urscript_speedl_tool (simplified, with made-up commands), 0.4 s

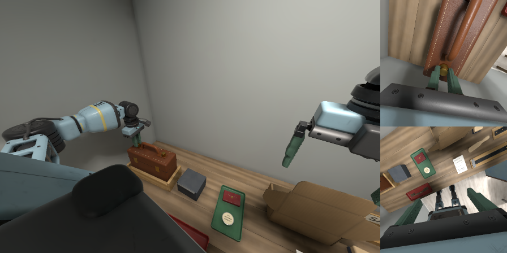R 244 190 147, 0 100 0, 78 0 -62, 110. L -297 449 567, 0 100 0, -32 0 -95, 19. Base. Camera 659, 0 51 86, 100 0 0

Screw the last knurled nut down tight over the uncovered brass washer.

right: speedl(in_tool([0.000, 0.000, 0.000, 0.00, 0.00, 0.00]), a=5)
right: rq_move(0)
left: speedl(in_tool([0.000, 0.000, 0.001, -0.01, -0.01, 2.14]), a=5)
left: rq_move(255)
set_base([0.000, 0.000, 0.000])
